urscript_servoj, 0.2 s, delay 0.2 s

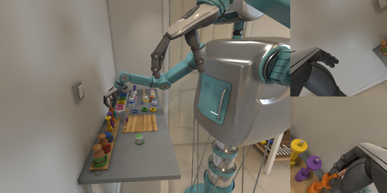R joints 40 32 -12 75 33 -69 4, 600 -388 144, 3 1 -100, 100 -2 3, 5, tips 15 34 123, 24 53 125, 6 56 124. L joints 107 53 -56 121 86 -110 63, 394 232 492, 0 0 -100, -100 0 0, 96, tips 15 12 123, 21 -106 124, 4 -106 125. Torso joints 412. Base. Camera 550 569 570, -18 -91 -37, -98 22 -5
servoj([0.7005, 0.5662, -0.2148, 1.3080, 0.5834, -1.2026, 0.0669]) # right
rq_move(241) # right
set_thumb([0.015, 0.034, 0.123]) # right
set_index([0.024, 0.053, 0.125]) # right
set_middle([0.006, 0.056, 0.124]) # right
servoj([1.8752, 0.9269, -0.9851, 2.1105, 1.4950, -1.9118, 1.1007]) # left
rq_move(0) # left
set_thumb([0.015, 0.012, 0.123]) # left
set_index([0.021, -0.106, 0.124]) # left
set_middle([0.004, -0.106, 0.125]) # left
set_torso([0.412])
set_base([0.000, 0.000, 0.0000])

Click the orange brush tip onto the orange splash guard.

servoj([0.7208, 0.5677, -0.2194, 1.3087, 0.5863, -1.2387, 0.0699]) # right
rq_move(255) # right
set_thumb([0.018, 0.057, 0.114]) # right
set_index([0.021, 0.041, 0.120]) # right
set_middle([0.006, 0.045, 0.119]) # right
servoj([1.8772, 0.9269, -0.9839, 2.1098, 1.4967, -1.9135, 1.1005]) # left
set_base([0.000, 0.000, 0.0001])
